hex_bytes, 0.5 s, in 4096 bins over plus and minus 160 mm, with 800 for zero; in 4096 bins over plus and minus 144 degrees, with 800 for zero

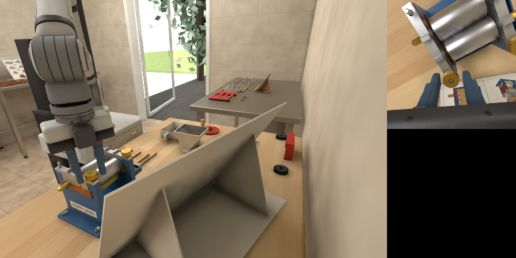R -219 245 353, 0 100 0, 76 0 65, 34. Base. Camera 1245, -1 39 92, 100 2 0

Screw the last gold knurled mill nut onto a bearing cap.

80C87B6C48018007E1B1A800800800
